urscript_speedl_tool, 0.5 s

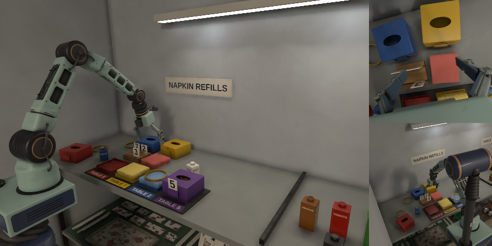R -192 461 1305, 17 95 25, 84 0 -55, 138. Base. Camera 562, -1 27 96, 100 3 0

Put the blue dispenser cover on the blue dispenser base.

speedl(in_tool([0.164, -0.160, 0.050, 0.01, -0.15, -0.04]), a=5)
rq_move(0)
set_base([0.000, 0.000, 0.000])
